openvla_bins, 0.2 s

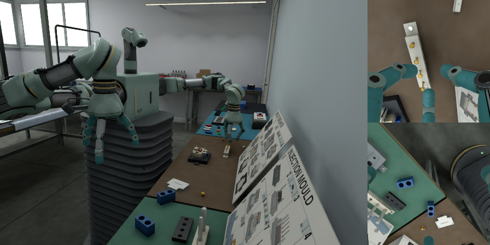R -209 66 655, -3 96 26, -6 -26 96, 142, tips 0 -82 147, 71 41 147, -71 41 147. L 253 83 1255, -2 97 26, 100 0 6, 36, tips 0 26 147, 22 -13 147, -22 -13 147. Base. Camera 485, 4 -96 -26

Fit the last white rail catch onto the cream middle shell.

128 128 128 128 128 128 255 128 128 128 128 128 128 128 128 128 147 129 140 130 56 110 64 128 128 128 128 128 128 128 128 128 128 128 128
